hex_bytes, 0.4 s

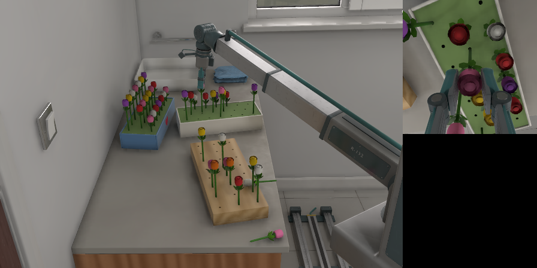R -25 770 1798, -10 99 2, 17 -1 99, 25. Base. Camera 983, -2 49 87, 100 3 0

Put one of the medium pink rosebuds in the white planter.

7DF80494D800800800C52800800800
